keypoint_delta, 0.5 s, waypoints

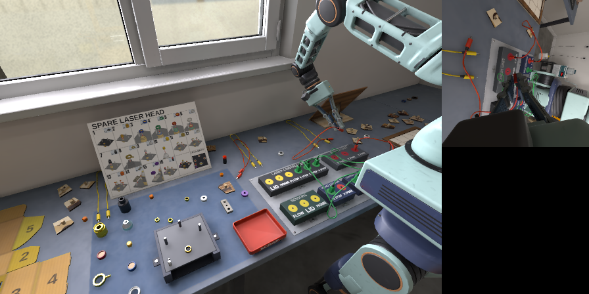R 459 452 784, 49 71 -50, 62 -69 -37, 10. Base. Camera 587, -2 57 82, 100 4 0

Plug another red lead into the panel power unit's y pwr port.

R473541453484484468482517506 B500500500
